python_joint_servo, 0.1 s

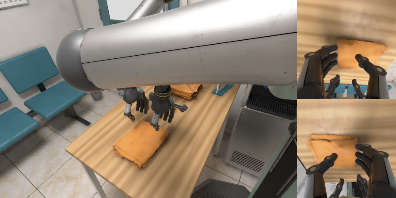R joints 87 19 -116 91 -63 0 -92, 500 -87 109, -5 2 -100, -28 -96 -1, 45, tips 0 -33 145, 23 31 146, 0 30 147, -23 31 147. L joints 80 1 -109 100 -72 -18 82, 383 -59 108, 8 -3 -100, 29 96 0, 46, tips 0 32 145, 23 -31 146, 0 -31 147, -23 -31 146. Torso joints 844. Base. Camera 245 423 618, 28 -74 -61, -95 -29 -8
right.servo_j([1.524, 0.331, -2.028, 1.580, -1.094, -0.002, -1.608])
right.gripper.move(0.045)
right.move_thumb(0.000, -0.033, 0.145)
right.move_index(0.023, 0.031, 0.146)
right.move_middle(0.000, 0.030, 0.147)
right.move_ring(-0.023, 0.031, 0.147)
left.servo_j([1.393, 0.016, -1.911, 1.750, -1.250, -0.318, 1.430])
left.gripper.move(0.046)
left.move_thumb(0.000, 0.032, 0.145)
left.move_index(0.023, -0.031, 0.146)
left.move_middle(0.000, -0.031, 0.147)
left.move_ring(-0.023, -0.031, 0.146)
torso.move(0.844)
base.move(0.000, 0.000, 0.000)

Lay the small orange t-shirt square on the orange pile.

right.servo_j([1.525, 0.378, -2.038, 1.617, -1.085, -0.016, -1.622])
right.gripper.move(0.046)
right.move_middle(0.000, 0.031, 0.147)
left.servo_j([1.375, -0.035, -1.907, 1.706, -1.253, -0.317, 1.439])
left.gripper.move(0.045)
